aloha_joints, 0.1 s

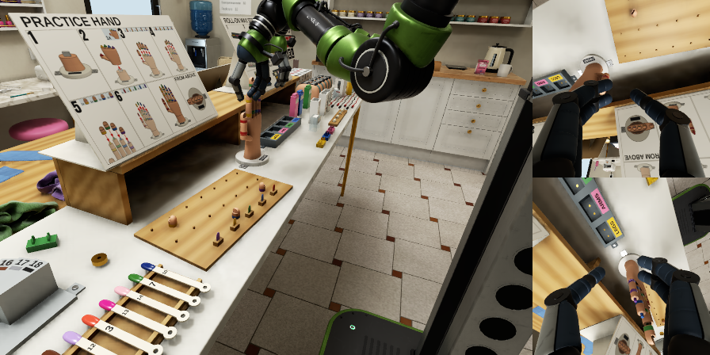R joints 0 10 107 -15 -80 -159, 568 -252 237, -1 0 -100, -92 40 1, 45, tips 0 -31 146, 12 31 147, -12 31 147. L joints -35 16 99 -44 -107 -89, 536 -3 246, 19 -8 -98, 38 92 0, 24, tips 0 21 145, 12 -20 147, -12 -20 146. Torso joints 814. Base. Camera 171 727 433, 34 -82 -46, -92 -40 4
[-0.614, 0.281, 1.723, -0.763, -1.871, -1.559, 0.19, 0.000, 0.021, 0.145, 0.012, -0.020, 0.147, -0.012, -0.020, 0.146, 0.001, 0.168, 1.870, -0.266, -1.398, -2.775, 0.36, 0.000, -0.031, 0.146, 0.012, 0.031, 0.147, -0.012, 0.031, 0.147, 0.814, 0.000, 0.000, 0.000]

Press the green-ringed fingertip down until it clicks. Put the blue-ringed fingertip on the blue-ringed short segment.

[-0.583, 0.153, 1.829, -0.677, -1.913, -1.068, 0.19, 0.000, 0.021, 0.145, 0.012, -0.021, 0.147, -0.012, -0.020, 0.146, -0.120, 0.184, 1.825, -0.232, -1.357, -2.812, 0.36, 0.000, -0.031, 0.146, 0.012, 0.030, 0.147, -0.012, 0.030, 0.147, 0.814, 0.000, 0.000, 0.000]
